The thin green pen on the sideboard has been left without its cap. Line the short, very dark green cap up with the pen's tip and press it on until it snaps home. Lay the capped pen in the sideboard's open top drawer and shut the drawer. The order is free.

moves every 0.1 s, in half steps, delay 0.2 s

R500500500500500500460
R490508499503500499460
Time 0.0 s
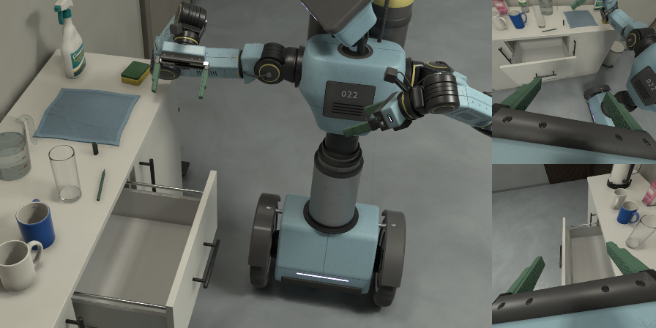C541 R462740597487557419401492510110e445767682 L568729555431563537554509584110e655735574

R472520497504498499460
R447536495507496498460
R428550494509496497460
R415560491512496495468
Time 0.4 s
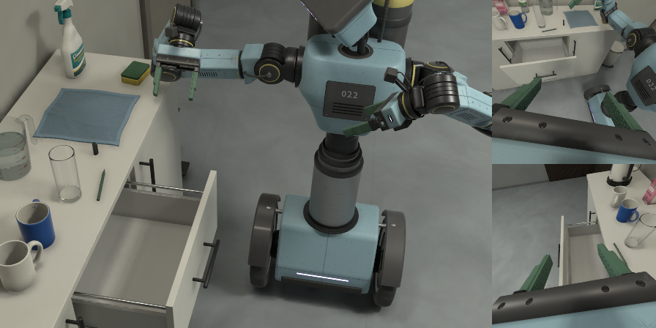C541 R457743597488559420401492509073e445769682 L568729555431563537553509584110e655735574

R404564490515496494500
R402566491514494496500
R400568491514494496500
R400570491514496496500
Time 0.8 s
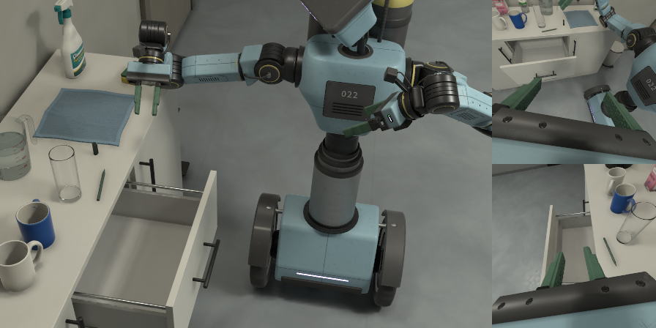C541 R440754595493566425400495505034e447777683 L568729555431563537553509584110e655735574

R404570490514496496500
R415578485511496497500
R429590479509498499500
R449596477507498498500e497482497
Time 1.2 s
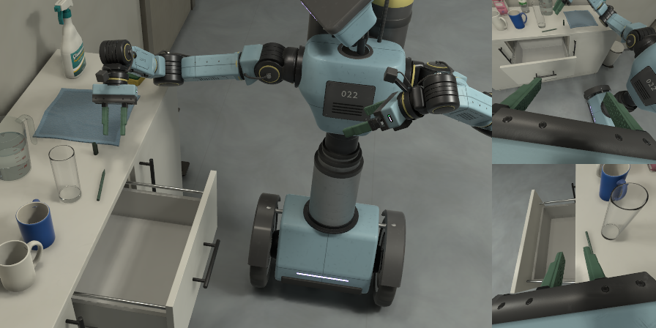C541 R416771592499574433400499500034e446775682 L568729555431563537553509584110e655735574

R470590476504500499500e498488499
R488574479
R497554482
R499530489
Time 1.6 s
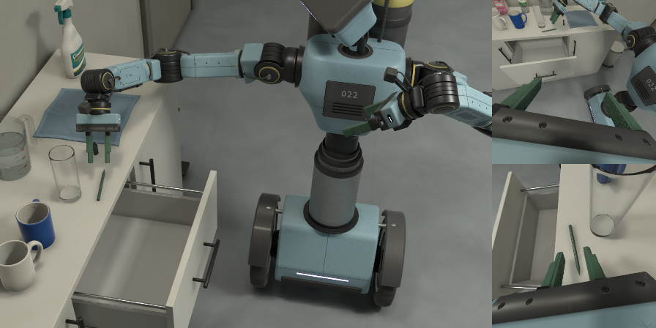C541 R406792588501578437400501499034e446772682 L568729555431563537553509584110e655735574

R501510496
hold
hold
R500500500500500500492
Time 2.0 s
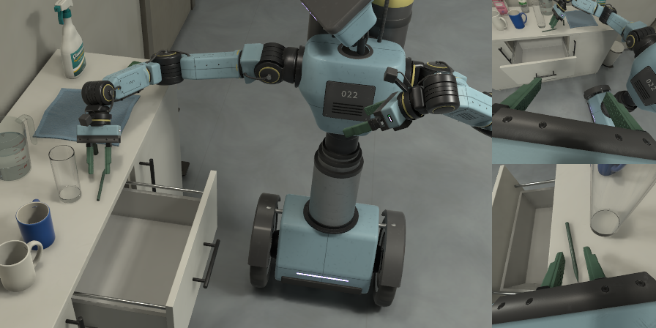C541 R406798586501577437400500499034e446773682 L568729555431563537554509584110e655735574

R500502500
R502506501
R504508501500498500500
R504508501
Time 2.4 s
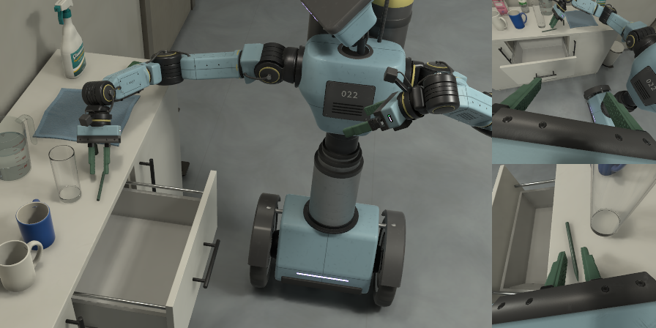C541 R406798586501577437400500499026e446773682 L568729555431563537554509584110e655735574

R504508501
R504508501
R502508501
R500510500500498500500
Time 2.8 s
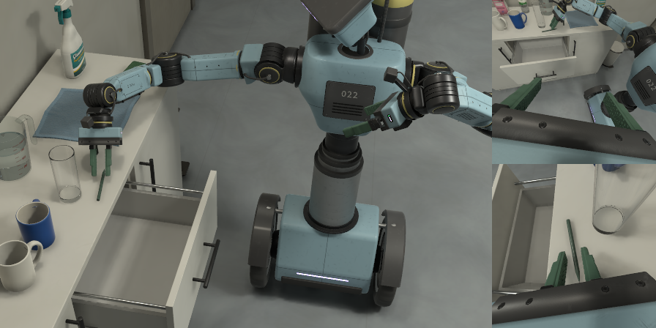C541 R407800586501577436400500498026e446775682 L568729555431563537554509584110e655735574

R500510500
R500508500
R500508500
R500510500
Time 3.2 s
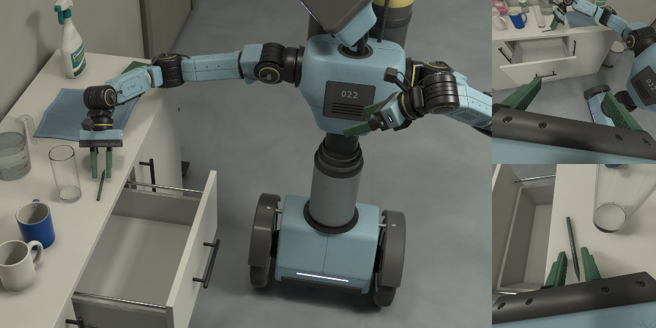C541 R408802586502577436400500497026e446776682 L568729555431563537554509584110e655735574

R500510500
R500510500
R500500500
hold
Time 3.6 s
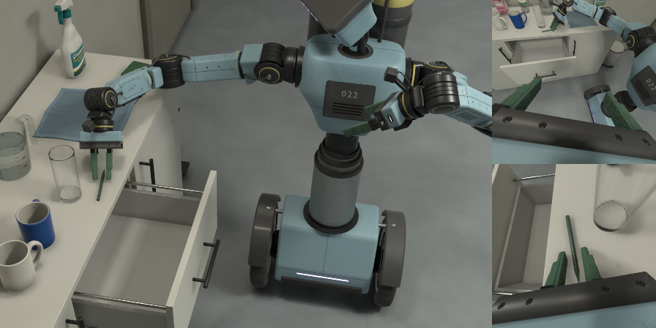C541 R408803586502577436400500497026e447776682 L568729555431563537554509584110e655735574

hold
hold
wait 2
R500500500500500500474
hold
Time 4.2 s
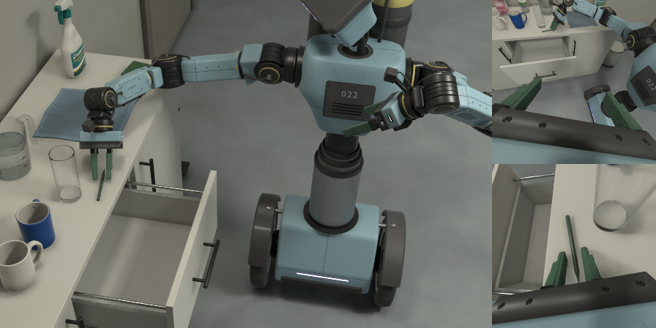C541 R408803586502577436400500497026e446776682 L568729555431563537554509584110e655735574

hold
hold
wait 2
R506480500 L491508501497504503460
R513458498 L483516501492506506460
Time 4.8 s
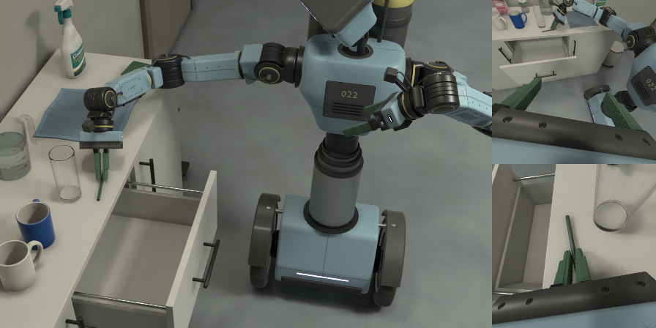C541 R408803586502577436400500497007e446776682 L568729555431563537554509584110e655735574

R524436497 L476524503489510509460
R537424497500498500500 L472532503486514510460
R559422492499492497500 L463540503483516513461
R585432490496486492500 L457544503482518517500
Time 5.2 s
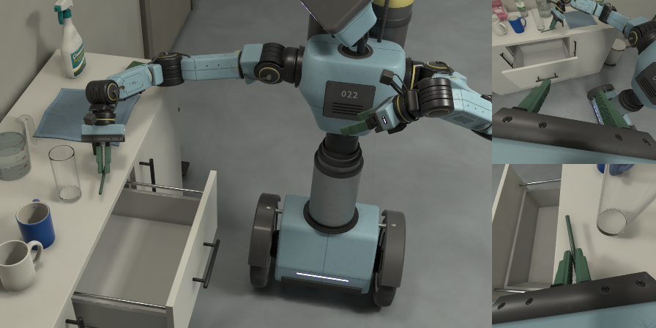C541 R411795586502577436400500497007e446774682 L565732556430562537557516581073e654737573

R604458490493480489500 L452548505479520518500
R615486489491476489500 L448550506477520520500
R620500486490472486500 L448554506475522519500
R622504487490472486500 L448554504477522520500
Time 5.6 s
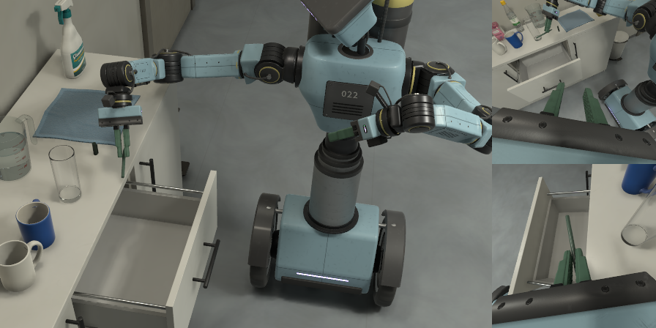C541 R428781584511575435401504488007e446774682 L555742557429559538564534569034e650745570

R623506490490472486500 L448554504477522520500
R623506490492472487500e504514501 L448552506477522520500
R622506487492472487500e501504498 L447552508477520518500
R621506489490472486500e500502494 L448552511480518517500
